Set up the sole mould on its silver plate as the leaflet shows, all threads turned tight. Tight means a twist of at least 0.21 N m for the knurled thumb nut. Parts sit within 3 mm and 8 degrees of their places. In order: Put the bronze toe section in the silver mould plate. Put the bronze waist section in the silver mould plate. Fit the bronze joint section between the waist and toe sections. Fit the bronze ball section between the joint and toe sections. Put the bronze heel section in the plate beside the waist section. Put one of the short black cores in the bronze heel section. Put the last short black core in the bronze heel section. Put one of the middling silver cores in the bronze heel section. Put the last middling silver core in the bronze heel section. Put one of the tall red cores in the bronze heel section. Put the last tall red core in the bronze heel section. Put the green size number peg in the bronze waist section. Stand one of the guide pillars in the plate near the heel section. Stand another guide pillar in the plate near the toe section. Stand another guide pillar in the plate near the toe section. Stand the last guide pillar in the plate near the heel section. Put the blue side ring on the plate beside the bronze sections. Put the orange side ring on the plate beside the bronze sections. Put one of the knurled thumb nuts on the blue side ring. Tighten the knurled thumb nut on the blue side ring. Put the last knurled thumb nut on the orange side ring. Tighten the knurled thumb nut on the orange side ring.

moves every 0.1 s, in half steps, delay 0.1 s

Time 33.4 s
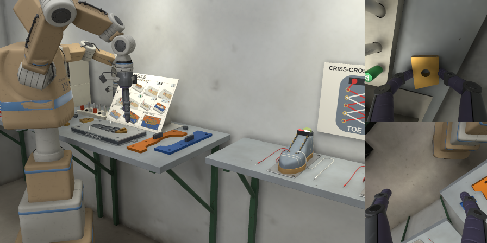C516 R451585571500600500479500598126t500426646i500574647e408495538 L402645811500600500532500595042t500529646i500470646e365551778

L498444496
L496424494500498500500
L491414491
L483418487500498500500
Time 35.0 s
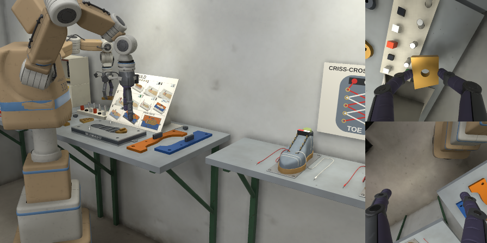C516 R452585577500600500472500596126t500426646i500574647e411495540 L383622809500600500523500597042t500529646i500470646e341542778

B473492562
B477494554
B483496540
B491497523
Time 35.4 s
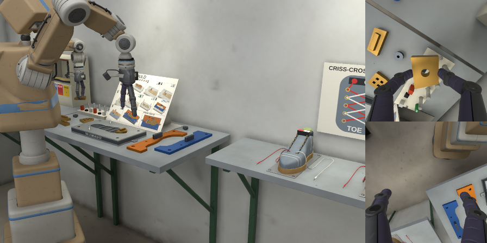C516 R451585590500600500455500589126t500426646i500574647e419496547 L340622805500600500504500600042t500529646i500470646e304542766

hold
hold
hold
hold
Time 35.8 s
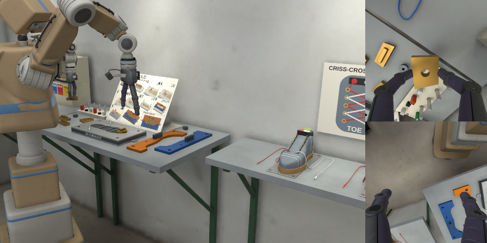C516 R452585592500600499453500588126t500426646i500574647e419495548 L335622805500600500502500600042t500529646i500470646e301542765

hold
hold
hold
hold
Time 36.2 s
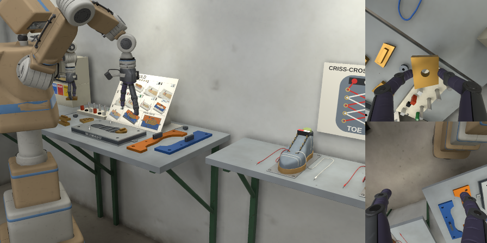C516 R451585591500600500453500588126t500426646i500574647e419495547 L335622805500600500502500600042t500529646i500470646e301542765

hold
hold
L511494477500494500500
L527496456500490500500
